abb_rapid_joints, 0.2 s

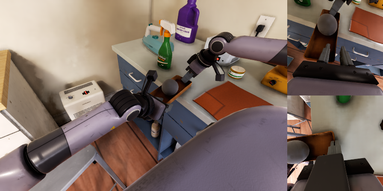R joints 39 94 -45 104 90 -58 2, 432 -497 903, 43 7 -90, 17 -98 1, 2. L joints 67 -17 -83 75 -126 43 13, 364 -307 906, 15 -80 -58, -98 -18 0, 34. Torso joints 328. Head -35 42. Camera 127 -48 1259, 61 -43 -67, -57 -82 0
T_ROB_R: MoveAbsJ [39.5,93.5,-45.0,104.1,90.0,-58.4,2.0], vmax, fine, tool0;
T_ROB_R: g_MoveTo 1.9;
T_ROB_L: MoveAbsJ [66.9,-16.7,-82.9,74.7,-125.8,42.8,13.2], vmax, fine, tool0;
T_ROB_L: g_MoveTo 34.0;
Set_torso [327.9];
Set_head [-35.0,42.0];

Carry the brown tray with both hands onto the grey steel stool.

T_ROB_R: MoveAbsJ [39.4,93.4,-45.1,104.0,89.7,-58.2,2.0], vmax, fine, tool0;
T_ROB_R: g_MoveTo 0.0;
T_ROB_L: MoveAbsJ [66.9,-16.6,-82.8,74.7,-125.7,42.8,13.1], vmax, fine, tool0;
T_ROB_L: g_MoveTo 0.0;
